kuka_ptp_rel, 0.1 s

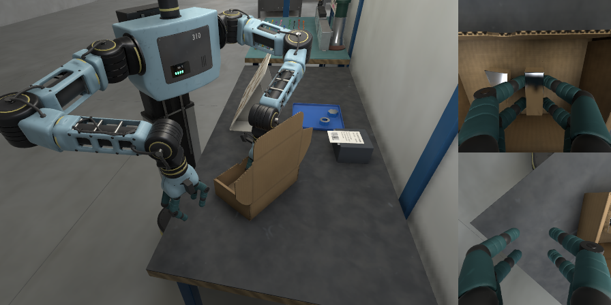R joints 76 69 -87 114 85 -79 -45, 428 -271 920, 0 9 -100, 1 100 9, 40, tips 19 -28 131, 19 28 131, -19 28 131, -19 -28 131. L joints 83 15 -108 90 84 -71 -15, 433 11 843, -1 1 -100, 2 100 1, 17, tips 19 16 130, 19 -17 130, -19 -17 130, -19 17 130. Torso joints 722. Base. Camera 844 -473 1435, -60 51 -62, 68 73 -6

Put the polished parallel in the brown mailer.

L: PTP_REL {A1 0.13, A2 -0.33, A3 -0.40, A4 -0.43, A5 0.30, A6 0.37, A7 -0.12}
L: GRIP(2.3)
L: SET_thumb({thumb_x 0.0, thumb_y 13.0, thumb_z 7.0})
L: SET_index({index_x 1.0, index_y -20.0, index_z 14.0})
L: SET_middle({middle_x 1.0, middle_y -19.0, middle_z 14.0})
L: SET_ring({ring_x 1.0, ring_y 19.0, ring_z 13.0})
